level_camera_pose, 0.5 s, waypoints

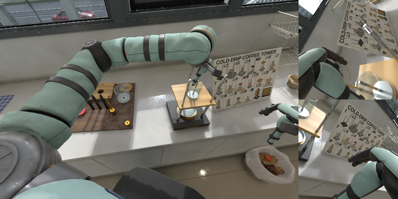R 341 329 159, 0 100 0, 38 0 93, 81, tips 13 -10 103, 18 89 104, 3 90 105. L 196 316 376, 2 100 8, -68 7 -73, 57, tips 14 8 104, 13 -86 104, 6 -37 62. Base. Head 22 45. Camera 1383, -3 77 64, 100 4 0
R585582290500600500538500593081t500500500i500500500m500500500 L549579344502600508432507427057t500500500i500500500m500500500 B500500500 E500500

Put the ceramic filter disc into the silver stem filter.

L545579344501600508434507425048t498490500i500505501m500500499
